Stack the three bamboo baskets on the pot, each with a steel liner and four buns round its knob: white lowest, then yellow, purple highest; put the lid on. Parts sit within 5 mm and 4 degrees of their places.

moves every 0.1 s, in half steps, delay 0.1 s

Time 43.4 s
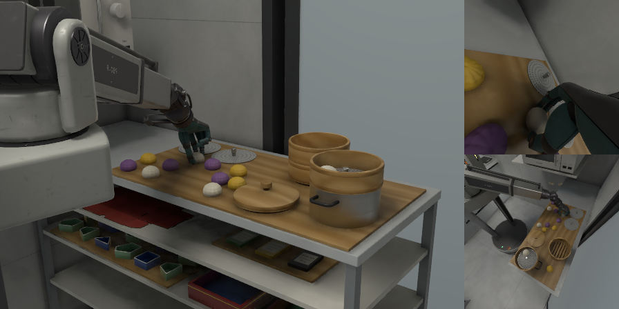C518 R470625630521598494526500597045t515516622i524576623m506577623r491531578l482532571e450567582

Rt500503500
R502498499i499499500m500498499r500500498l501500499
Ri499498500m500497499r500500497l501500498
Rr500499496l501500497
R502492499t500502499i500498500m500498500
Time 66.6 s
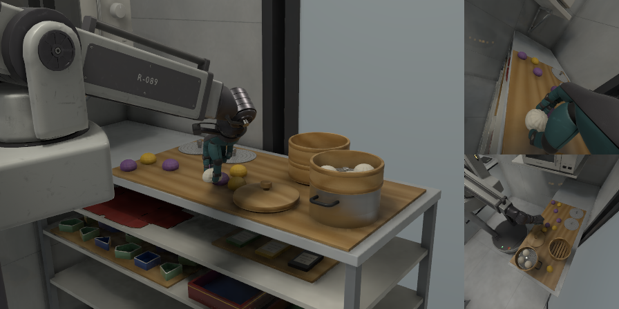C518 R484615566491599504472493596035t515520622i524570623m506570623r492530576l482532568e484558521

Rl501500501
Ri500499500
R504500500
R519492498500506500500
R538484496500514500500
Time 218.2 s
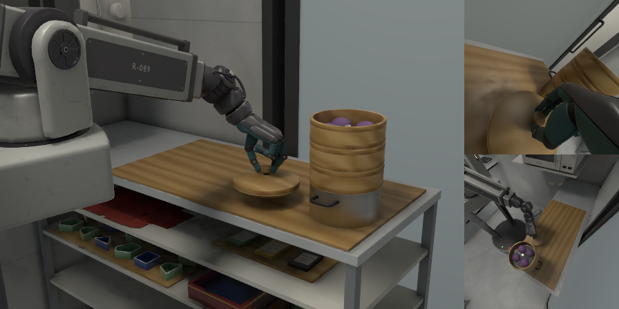C518 R516607553500600500600500494019t515530622i524565623m506564622r492528567l483530558e475550531

hold
R503486501
R504466505m500493497r500501498
R503442507
R502420510
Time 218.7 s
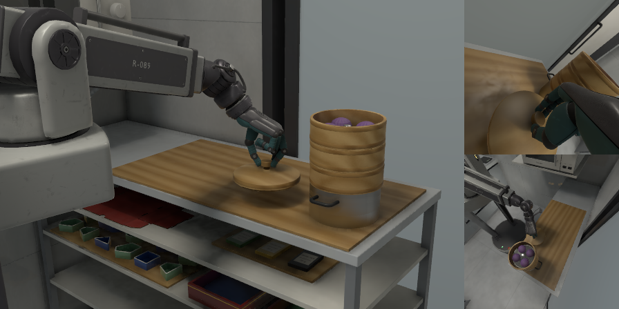C518 R517602553500600500600500494019t515530622i523565623m506564622r492528564l483531557e475547531

R502404514500498500500
R503396516
R504392514500498500500
R506392513
R514394507500496500500
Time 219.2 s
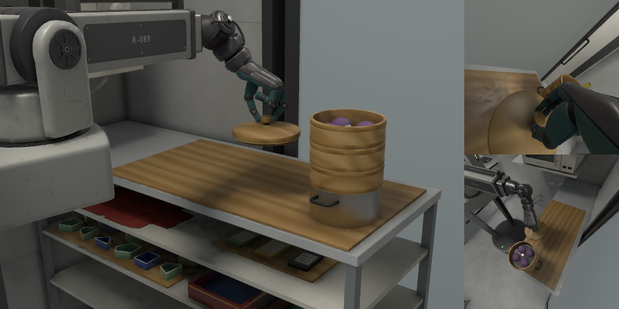C518 R517574557500600500600500495019t515530622i523565623m506564622r492529564l483531557e475526534

R528400494
R549416473
R568438451500498500500
R579460437
R585476430500498500500
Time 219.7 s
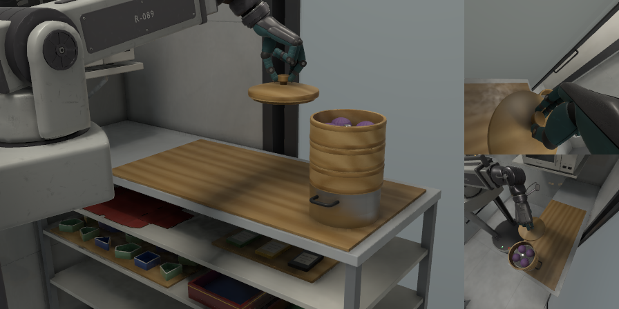C518 R528552550500600500600500498019t515530622i523565623m506564622r492529564l483531557e483506530

R586486429502498499500
R584488428
R579492433499498498500
R573500438
R558506449
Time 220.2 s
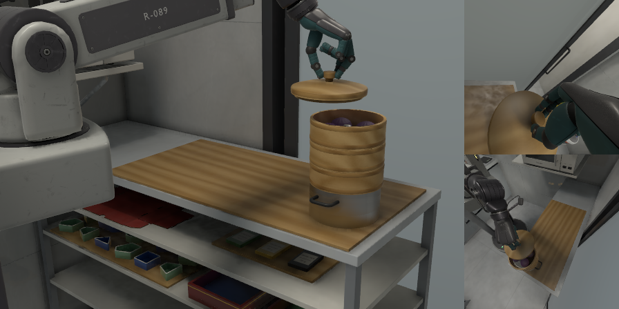C518 R550548531500600500600500500019t515530622i523565623m506564622r492529564l483531557e502502514

R540506462
R521504475
hold
Rt500517494
hold
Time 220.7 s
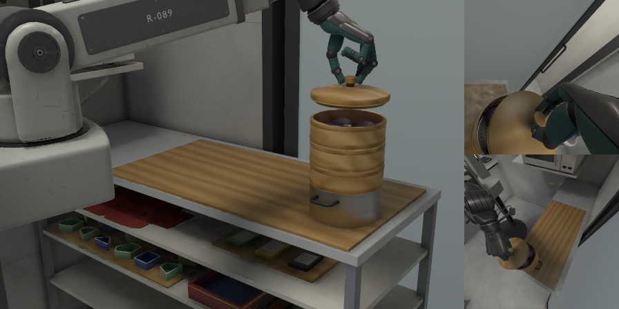C518 R558549524500600500600500500019t515530622i523565623m506564622r492529564l483531557e509503507

hold
R505512511
R506526522
R506534528
R506536528
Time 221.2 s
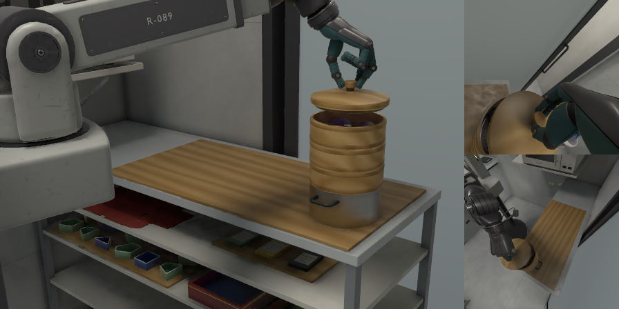C518 R558553527500600500600500500019t514530622i523564623m506564622r492529564l483531557e510506509

R506530522
R503526512
R503522505
R503518501
R502510499t503517495i499490498
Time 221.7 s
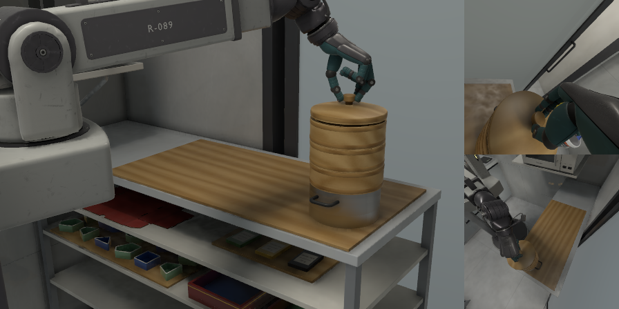C518 R559561531500600500600500500019t514530622i523564623m506564622r492529564l483531557e511512513

hold
hold
hold
R501502502
R501504502t501513495i499492498m500495498
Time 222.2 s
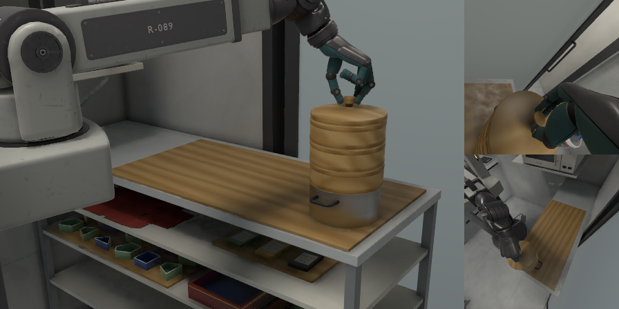C518 R559562531500600500600500500019t515530622i524565623m506564622r492529564l483531557e511513513

R500504500t500504499i499497500m500498500
Rt500499500i500501500m500501500r500500501
Rr500500499
Rt500499500i500501500m500501500r500500499
Ri500502500m500501500r500500499
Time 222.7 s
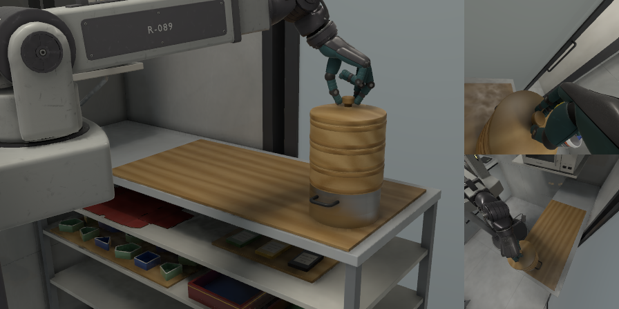C518 R559562531500600500600500500023t515528622i524566623m506565622r492529565l483531557e510514513

R503502501t500497500i500506500m500503500
Rt500493500i500507499m500508500r500500503l500500504
hold
Rt500496500r499501509l500500509
Rt500499500l500499507
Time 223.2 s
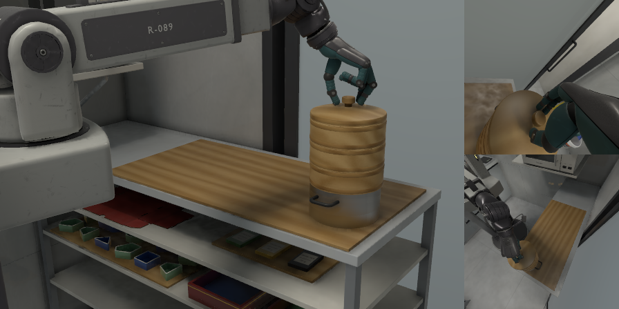C518 R559562531500600500600500500036t515522622i524573623m506573622r493529567l483531560e511514513

R502498499r499501505l500501508
R502478499r500501503l500501505
R498456501t500498500i499502501m500502501r500501503l500502504
R485440507500502500500t500495500i499505501m500506501r500501503
R467434515500506500500t500492500i500508500m500509500l500501502
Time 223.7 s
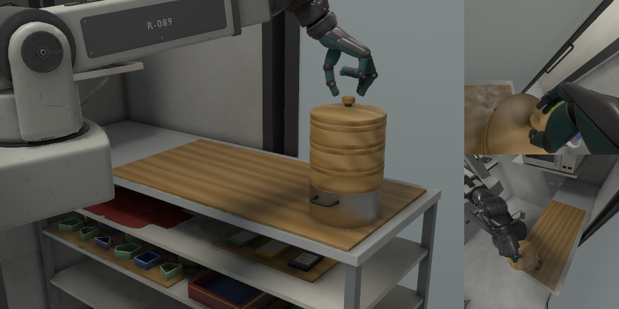C518 R558556531500600500600500500039t515520622i524575623m506575623r492531577l482532569e510510513

R438452528500510500500t500489500i500510500m500511500
R413476540501514502500t500488500i500511500m500511500
R401486543499514503500i500508500m500508500
R403486543499514503500
R413488540500512500500
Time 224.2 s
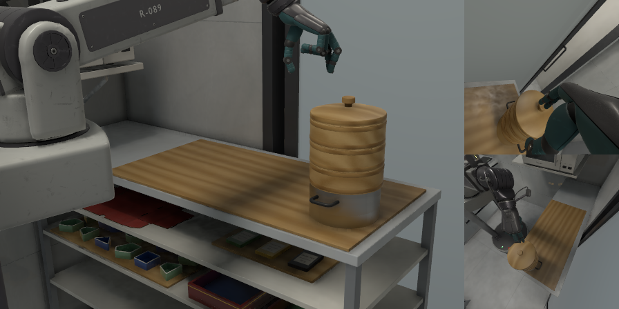C518 R537546540500600500599500489068t515506622i524589623m506589623r492531578l482532570e494501522

R424494535500510500500
R449510523
R475522514
R494518505
R500508500
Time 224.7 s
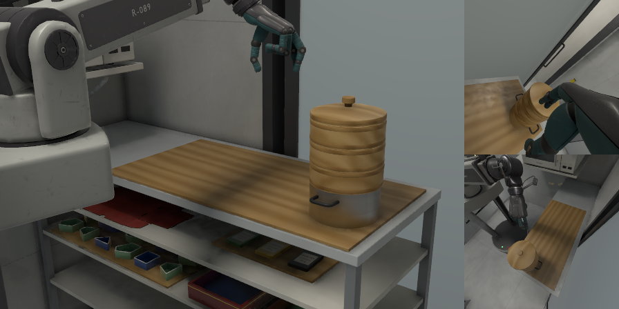C518 R522547547501600500598499483069t515505622i524589623m506590623r492531578l482532570e479501529

R502502499501500502500
hold
hold
hold
hold
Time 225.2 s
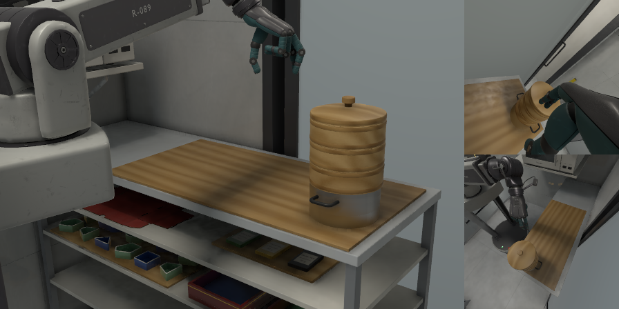C518 R522547547500600500598500483069t515505622i524589623m506590623r492531578l482532570e479502529

hold
hold
hold
hold
hold
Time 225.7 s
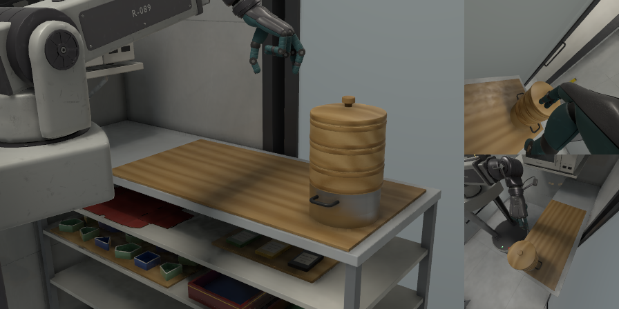C518 R522547547500600500599500483069t515505622i524589623m506590623r492531578l482532570e479502529

done
